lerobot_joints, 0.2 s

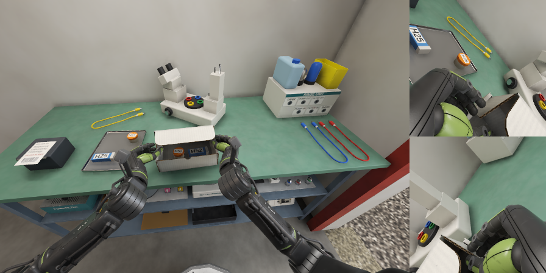R joints 16 15 -37 126 -29 -75 134, 519 -92 119, 82 52 -23, 50 -85 -16, 2, tips 15 36 124, 21 52 125, 4 54 125, -13 58 121, -27 56 109. L joints 21 34 -44 132 -19 -78 146, 497 127 114, 78 -56 -26, -54 -83 16, 22, tips 14 -27 125, 22 -66 126, 4 -62 124, -12 -66 121, -22 -63 109. Torso joints 321. Base. Camera 104 -9 516, 73 -8 -67, -10 -99 0
{"right_j1.pos": 16.1, "right_j2.pos": 15.1, "right_j3.pos": -37.2, "right_j4.pos": 125.5, "right_j5.pos": -29.3, "right_j6.pos": -75.1, "right_j7.pos": 133.6, "right_grip.pos": 2, "right_thumb_x.pos": 15.3, "right_thumb_y.pos": 35.7, "right_thumb_z.pos": 123.7, "right_index_x.pos": 20.8, "right_index_y.pos": 52.3, "right_index_z.pos": 124.8, "right_middle_x.pos": 3.6, "right_middle_y.pos": 53.5, "right_middle_z.pos": 125.3, "right_ring_x.pos": -12.5, "right_ring_y.pos": 58.4, "right_ring_z.pos": 120.7, "right_little_x.pos": -27.3, "right_little_y.pos": 55.6, "right_little_z.pos": 109.3, "left_j1.pos": 21.4, "left_j2.pos": 34.1, "left_j3.pos": -44.4, "left_j4.pos": 132.2, "left_j5.pos": -18.9, "left_j6.pos": -78.2, "left_j7.pos": 145.7, "left_grip.pos": 23, "left_thumb_x.pos": 13.6, "left_thumb_y.pos": -26.7, "left_thumb_z.pos": 124.6, "left_index_x.pos": 21.6, "left_index_y.pos": -65.7, "left_index_z.pos": 125.8, "left_middle_x.pos": 4.3, "left_middle_y.pos": -61.6, "left_middle_z.pos": 124.3, "left_ring_x.pos": -12.2, "left_ring_y.pos": -66.2, "left_ring_z.pos": 121.0, "left_little_x.pos": -22.1, "left_little_y.pos": -63.0, "left_little_z.pos": 108.9, "t1.pos": 320.6, "forward.pos": 0.0, "left.pos": 0.0, "turn_left.pos": 0.0}

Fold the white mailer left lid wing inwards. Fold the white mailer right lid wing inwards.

{"right_j1.pos": 16.0, "right_j2.pos": 15.2, "right_j3.pos": -37.2, "right_j4.pos": 125.4, "right_j5.pos": -29.0, "right_j6.pos": -74.9, "right_j7.pos": 133.7, "right_grip.pos": 0, "right_thumb_x.pos": 15.7, "right_thumb_y.pos": 45.8, "right_thumb_z.pos": 120.2, "right_index_x.pos": 20.1, "right_index_y.pos": 48.5, "right_index_z.pos": 123.3, "right_middle_x.pos": 4.1, "right_middle_y.pos": 48.1, "right_middle_z.pos": 123.0, "right_ring_x.pos": -12.5, "right_ring_y.pos": 58.2, "right_ring_z.pos": 120.7, "right_little_x.pos": -27.2, "right_little_y.pos": 55.5, "right_little_z.pos": 109.3, "left_j1.pos": 21.7, "left_j2.pos": 43.4, "left_j3.pos": -38.8, "left_j4.pos": 136.1, "left_j5.pos": -5.9, "left_j6.pos": -72.9, "left_j7.pos": 144.0, "left_grip.pos": 25, "left_thumb_x.pos": 14.6, "left_thumb_y.pos": -26.7, "left_thumb_z.pos": 124.6, "left_index_x.pos": 21.6, "left_index_y.pos": -67.6, "left_index_z.pos": 125.1, "left_middle_x.pos": 4.3, "left_middle_y.pos": -68.6, "left_middle_z.pos": 125.3, "left_ring_x.pos": -12.2, "left_ring_y.pos": -67.2, "left_ring_z.pos": 122.0, "left_little_x.pos": -26.1, "left_little_y.pos": -70.0, "left_little_z.pos": 108.9, "t1.pos": 321.1, "forward.pos": 0.0, "left.pos": 0.0, "turn_left.pos": 0.0}
